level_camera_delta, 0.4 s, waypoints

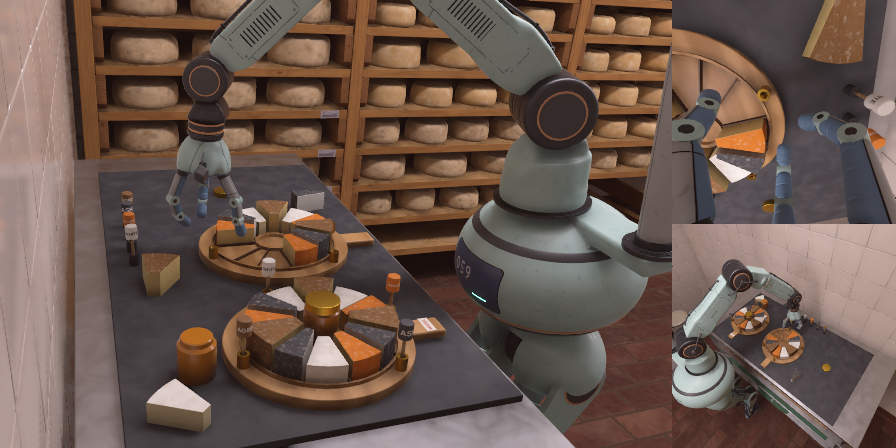R -205 464 1082, -6 100 2, -92 -7 38, 74, tips 0 -82 146, 23 13 146, -23 13 147. Base. Camera 1359, 3 39 92, 100 -8 0

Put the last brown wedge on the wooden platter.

R468498452488586512501t500500500i500500500m500500500 B500500500
